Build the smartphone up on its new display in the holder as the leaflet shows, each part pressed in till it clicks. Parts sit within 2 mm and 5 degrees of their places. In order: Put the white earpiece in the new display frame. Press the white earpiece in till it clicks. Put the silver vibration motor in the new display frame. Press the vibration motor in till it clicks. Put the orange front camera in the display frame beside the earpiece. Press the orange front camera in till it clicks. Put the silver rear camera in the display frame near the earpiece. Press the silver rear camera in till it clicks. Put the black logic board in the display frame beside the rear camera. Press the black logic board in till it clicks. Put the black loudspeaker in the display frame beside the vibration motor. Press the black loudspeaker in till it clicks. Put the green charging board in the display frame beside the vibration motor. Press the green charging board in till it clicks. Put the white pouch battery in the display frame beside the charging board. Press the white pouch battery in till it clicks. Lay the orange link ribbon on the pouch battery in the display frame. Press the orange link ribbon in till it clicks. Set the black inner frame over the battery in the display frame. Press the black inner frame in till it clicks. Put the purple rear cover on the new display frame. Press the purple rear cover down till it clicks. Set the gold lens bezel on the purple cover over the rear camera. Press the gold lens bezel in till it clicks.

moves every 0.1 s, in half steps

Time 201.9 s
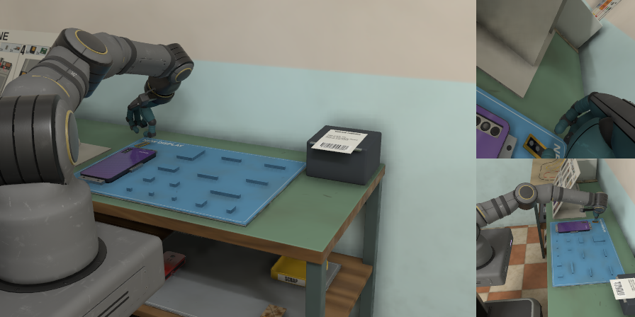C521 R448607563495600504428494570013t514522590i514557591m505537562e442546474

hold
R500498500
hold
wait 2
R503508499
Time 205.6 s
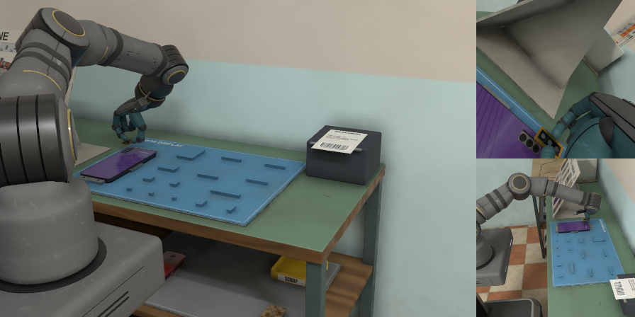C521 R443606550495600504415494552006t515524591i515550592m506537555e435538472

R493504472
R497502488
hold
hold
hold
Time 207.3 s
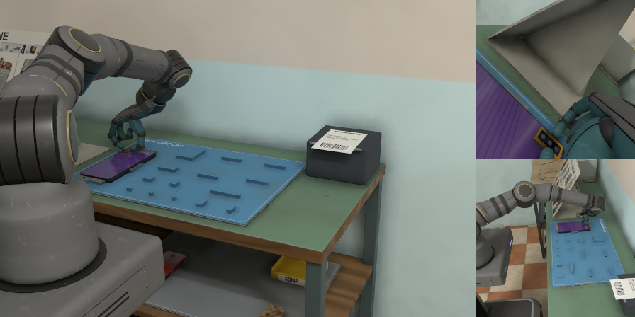C521 R442610548493600494410496542011t515522591i515554592m506537556e440545474

Rm500500505
Ri500501500m500500505
hold
hold
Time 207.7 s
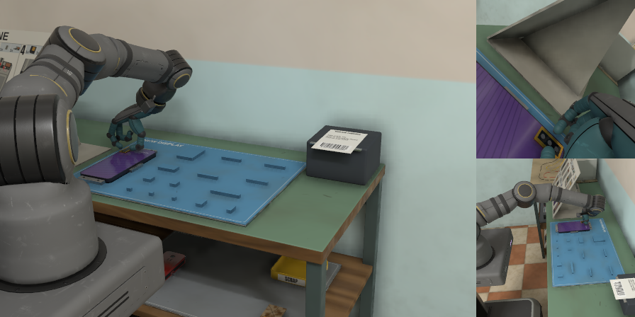C521 R442610548493600494410496542010t515524591i515556592m506537562e440545474

R503494499
R503490499501502498500
R502490496506504492500m500500501
R500494496511506485500
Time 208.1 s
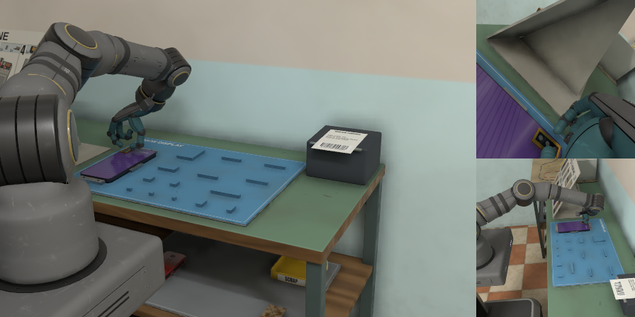C521 R443609548495600496410497544010t515524591i515556592m506537562e439544473

R501496494511506485500
hold
hold
Rt500502500i500497500
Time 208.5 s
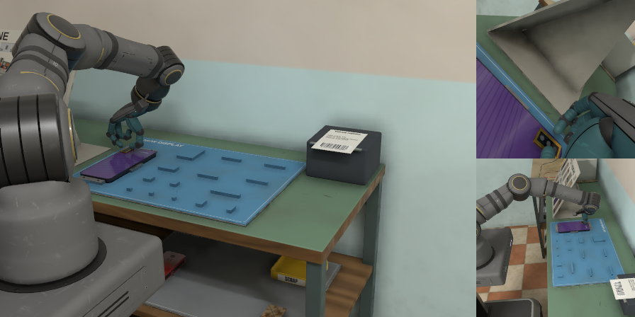C521 R443609548500600500411500546010t515524591i515556592m506537563e433539472

Rt500505500i500494500
hold
Ri501494500
Ri501494500
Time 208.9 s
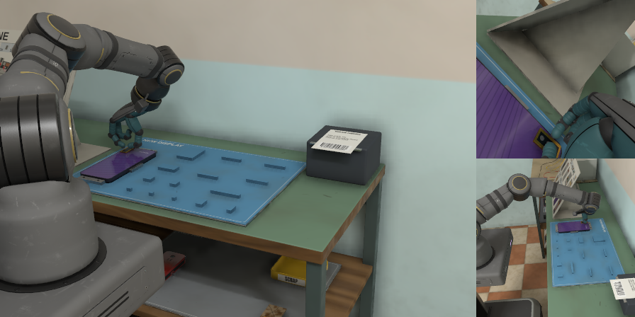C521 R443609548500600500411501546002t515528591i515550592m506537563e433539472

Ri501494500
Rt500502500i501494499
Rt499504500i500496499
hold
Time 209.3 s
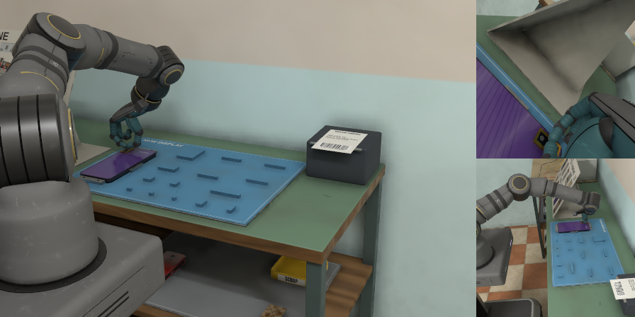C521 R443609548500600500411501546000t515531591i516542592m506537563e433539472

R502500501t500505500
R502504501t500505500
R503512499t500501499
R501518498t501502498i501497498m500500498
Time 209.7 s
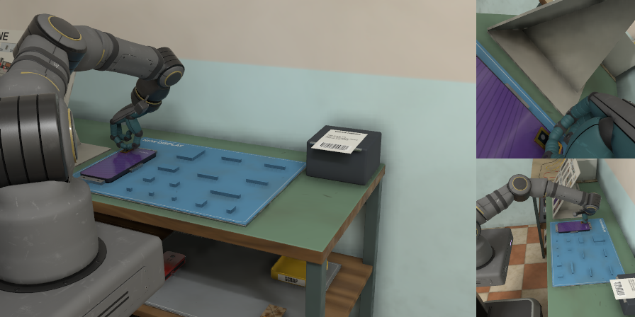C521 R443610548500600500411500545000t514533591i516543592m506537563e433540472

R501518498t501502498m500500497
R503520499t501506497i501494497
Rt501509496i501492496m500500497
R503518499t502509496m500500497
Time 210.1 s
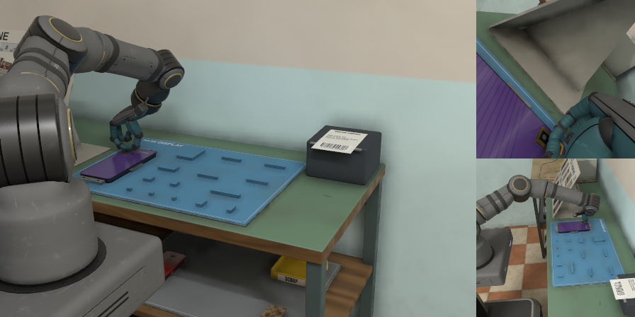C521 R442611548500600500411500545000t514534589i517542590m506537559e434541472

R503516499500500500500i502492496
R504516497m500500497
hold
Rm500500497
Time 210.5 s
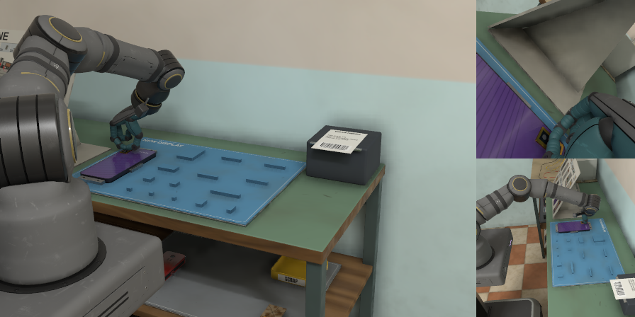C521 R442611548500600501411499545000t514534589i516542590m506537556e434541472

hold
Rm500500498
Rm500501498
R503514499t502511494i502490494m500501499
R503500499t504518488i504484488m500501500
R504484497t504521486i504482485
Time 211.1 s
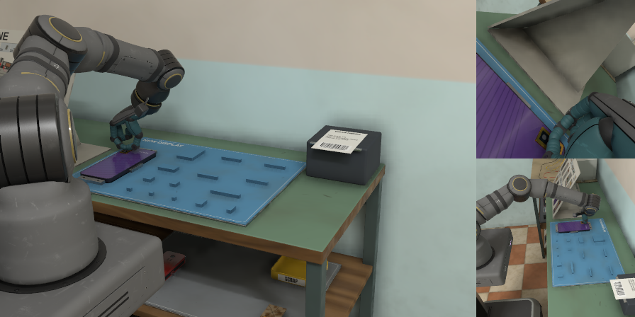C521 R442610548500600500411500545000t514534590i516542590m506538553e434541472

R504472497t502513492i502490492m500500502
R504464495500502500500t500495499i499509499m500499506
R507458490500504500500t499482502i497522501m499500506
R512452484500506500500t500488503i498512503m499500505
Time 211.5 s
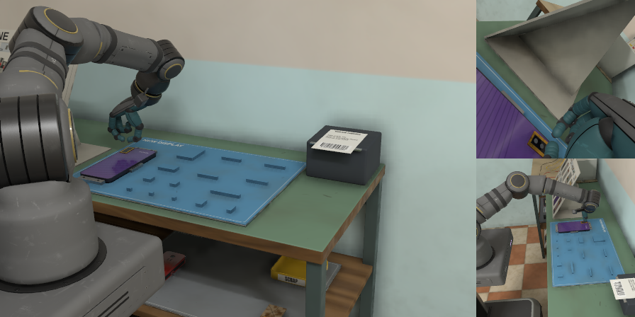C521 R443604547500600500412500547008t514526591i515554591m505537559e433537471

R517442473500508500500t501496501i499503501m500500504
R525436461500510500500t501498499i500501500m500499503
R530436450500510500500t499492499i499508499m500500502
R534438445500510500500t498487500i498514499m500500501
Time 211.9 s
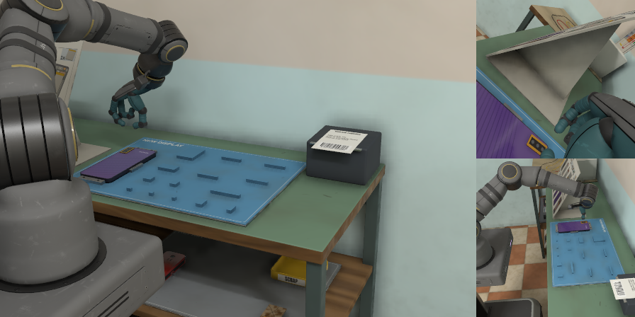C521 R447594540500600501414500552017t514519591i514560592m505537562e430528467

R535446444497508501500t498484505i498517505
R534452447497510501500t499484510i499518512e489458473
R531460453498510499500t500484512i500515513e490466475
R527466457500510500500t503483508i501514506e489470477
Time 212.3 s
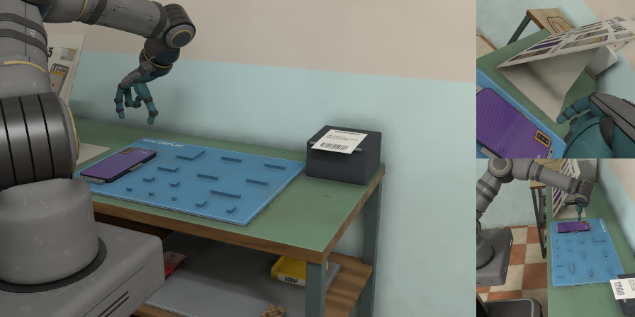C521 R453586531500600500418500557049t513499602i512583605m505537562e427519462

R523474465500508500500t501489503
R518480471500506500500t500494500
R514486480498504499500t498497499
R508490488
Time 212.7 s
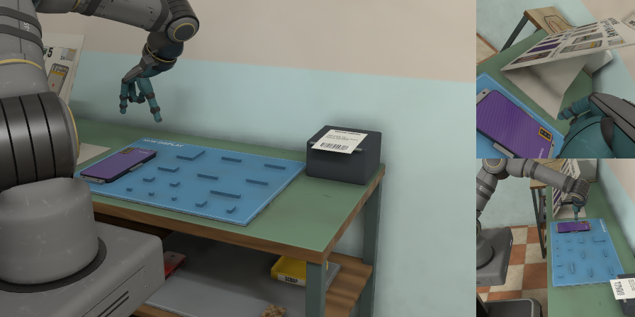C521 R455582526500600500420500560060t513490603i513589604m505537562e426515459

hold
R504498497
hold
hold
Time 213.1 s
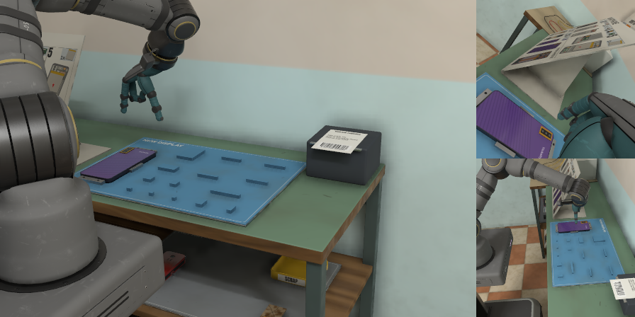C521 R456582526500600500420500560061t513489603i513589604m505537562e426515458

hold
hold
hold
hold
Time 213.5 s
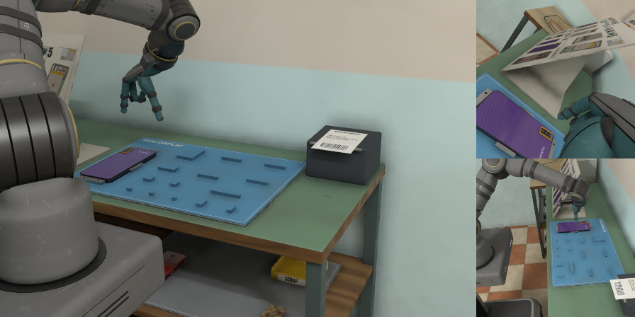C521 R456582526500600500420500560061t512489603i513589604m505537562e426515458

done
